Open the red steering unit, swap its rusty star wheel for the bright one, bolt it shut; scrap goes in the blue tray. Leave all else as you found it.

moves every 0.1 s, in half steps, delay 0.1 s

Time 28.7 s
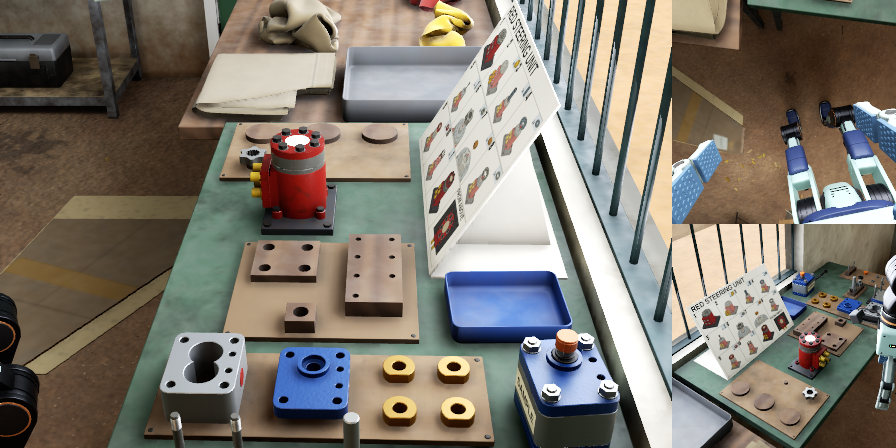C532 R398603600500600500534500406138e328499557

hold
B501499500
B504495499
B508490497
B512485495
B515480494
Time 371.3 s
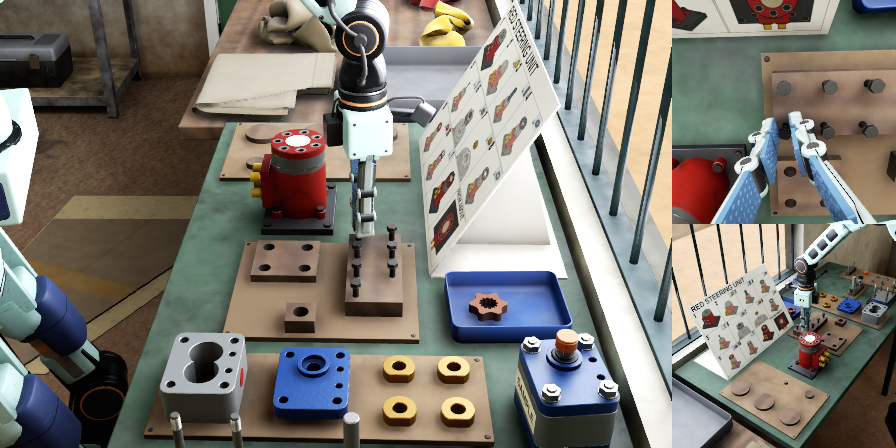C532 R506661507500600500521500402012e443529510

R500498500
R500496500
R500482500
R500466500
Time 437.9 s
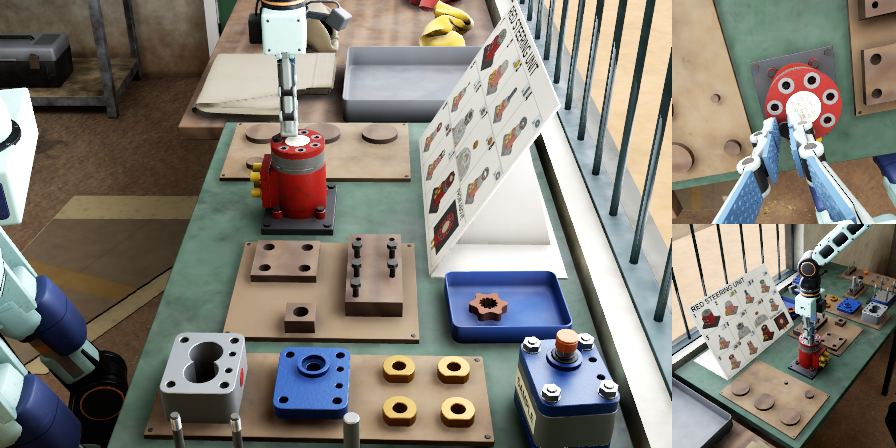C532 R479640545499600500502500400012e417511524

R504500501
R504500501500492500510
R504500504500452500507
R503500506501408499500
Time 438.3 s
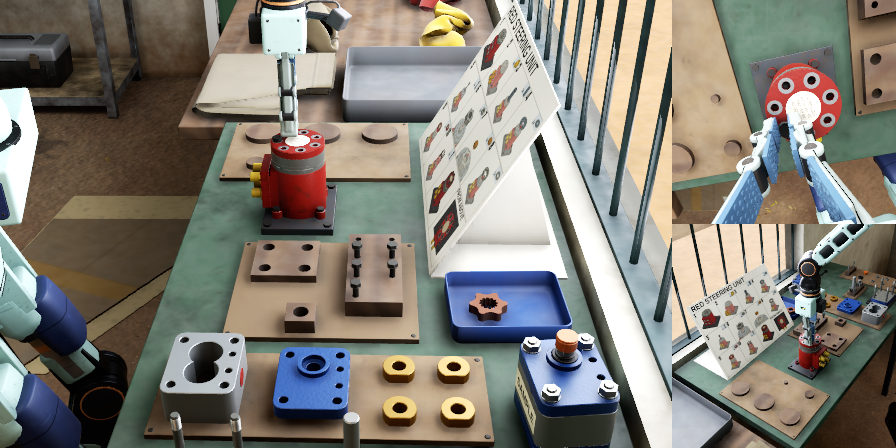C532 R479640546499600500526500403019e417511523

R499500504501390499500
R496500504501386499500
R494500503500386500500
R494500503500388500500
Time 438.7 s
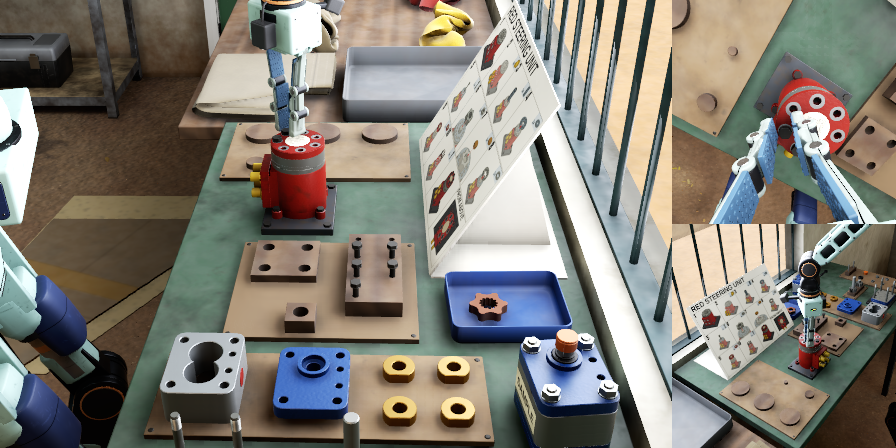C532 R479640547500600500584500446019e419511518

R493500502500386500500
R493500499500388500500
R494500497500386500500e504500479
R494500497500394500488
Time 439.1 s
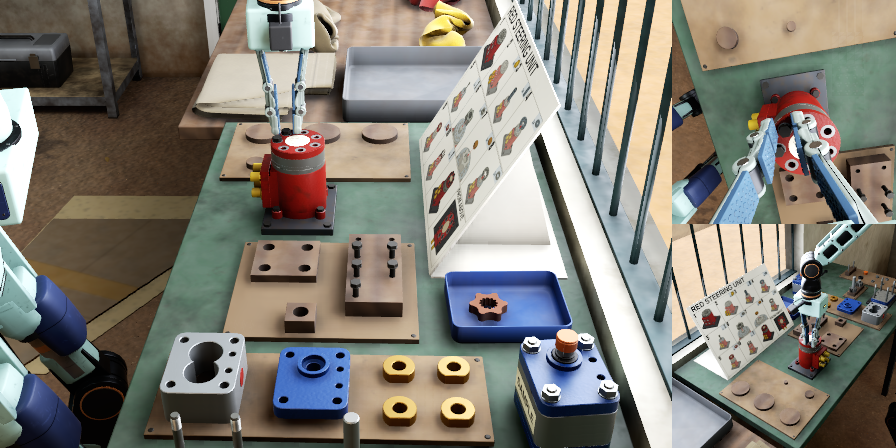C532 R477640547500600500596500529019e421511513

R497500500500434500500
hold
hold
R500500500500500500500
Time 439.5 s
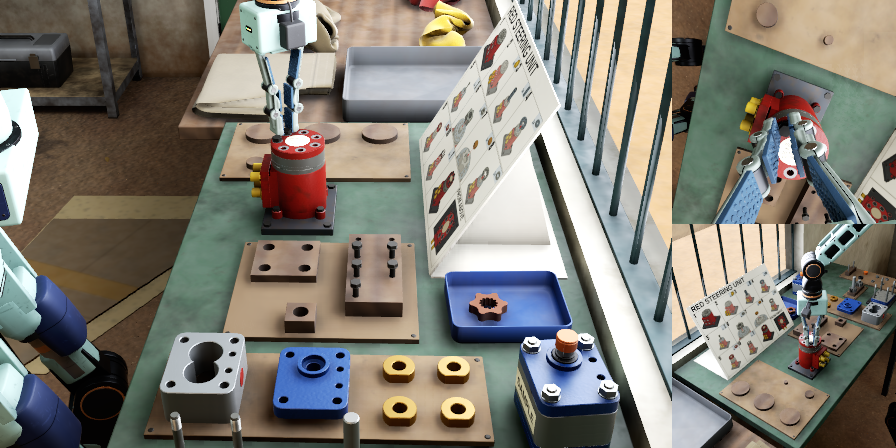C532 R477640547500600500583500555012e421511511

hold
R501500501500508500500
R503500503500546500500
R506500503500588500500
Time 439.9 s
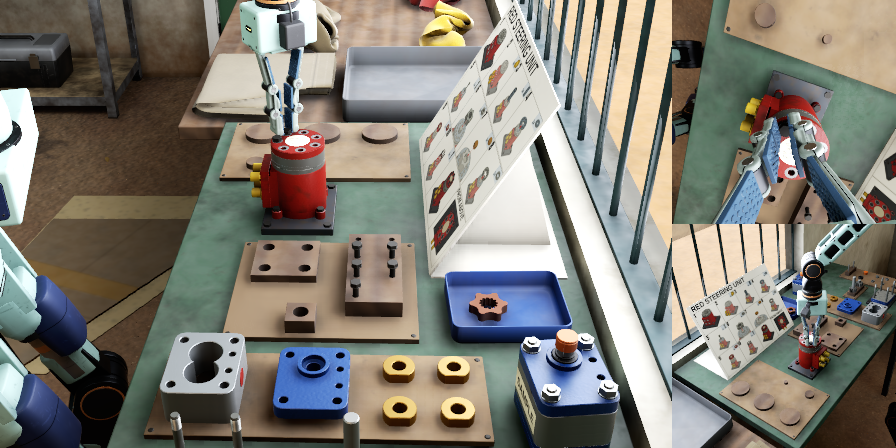C532 R477640547500600500591500543012e421511512

R507500501500606500500
R507500501500610500500
R507500501500610500500
R508500500499610499500
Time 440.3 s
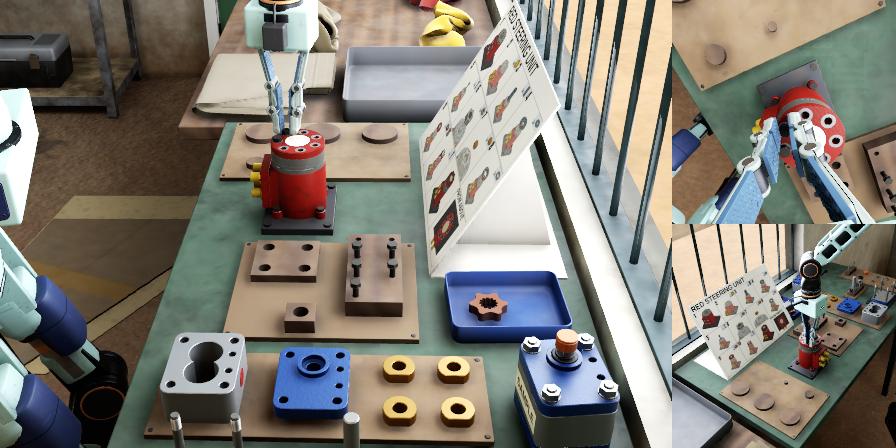C532 R478640547499600500589501454012e419511517

R507500498499608499500
R507500498499610499500
R506500497500608500500
R504500496501604499500
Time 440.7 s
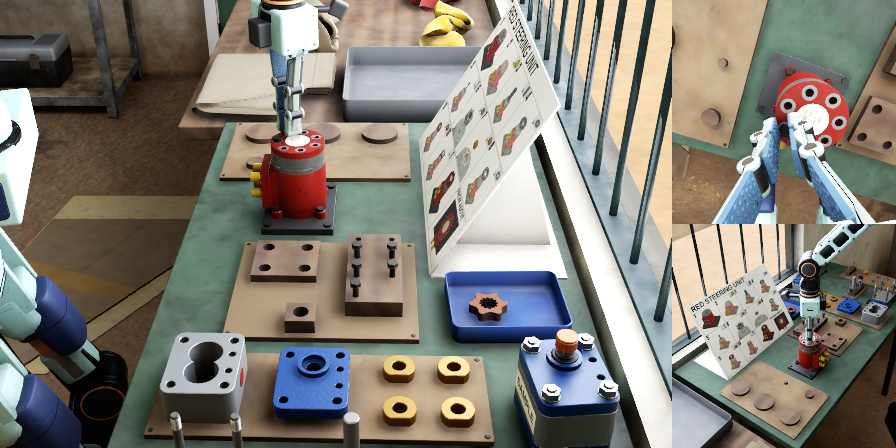C532 R479640546499600500526501404013e418511522

R503500497499566499500
hold
R500500500500504500500
hold
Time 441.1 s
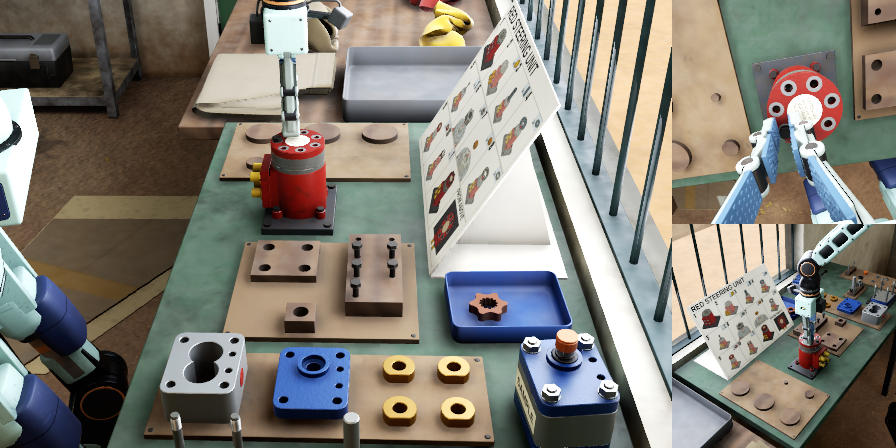C532 R480640545500600500507500400013e417511524

R500500500500500500510
R500500500500500500509
hold
hold
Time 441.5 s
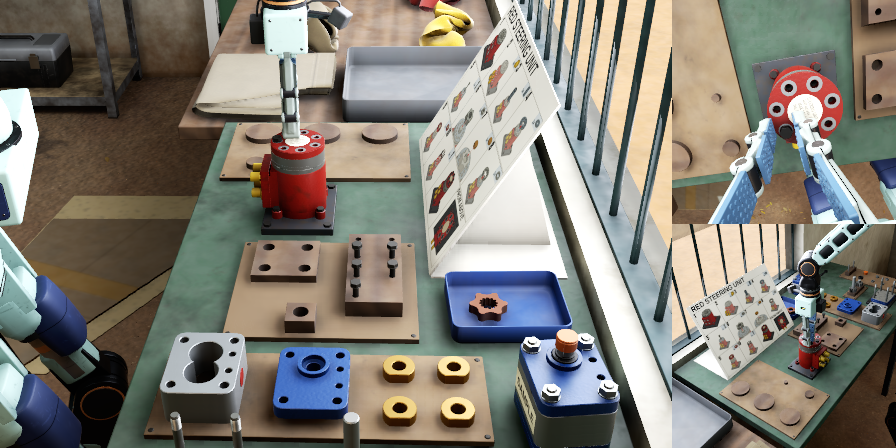C532 R480640545500600500507500400023e417511524

R500498500
R501484499
R503472494500502500500
R509472479500504500500
R520484461500506500500
